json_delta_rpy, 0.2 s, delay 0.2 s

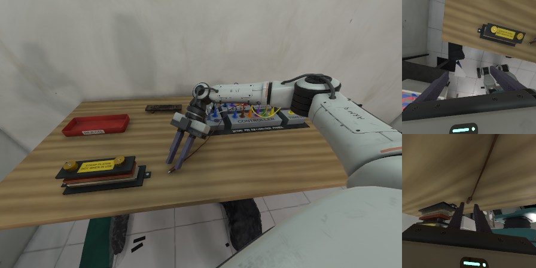R 455 -103 36, -32 63 -71, -89 -45 0, 30. L 411 326 287, 0 0 -100, 0 -100 0, 128. Base. Head -29 42. Camera 144 -40 440, 66 -36 -66, -48 -88 0

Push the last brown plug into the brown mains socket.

{"right": {"position": {"x": 0.0, "y": 0.0, "z": -1.7}, "rotation": {"roll": 0.1, "pitch": 0.1, "yaw": 0.0}, "grip": 0.00}}
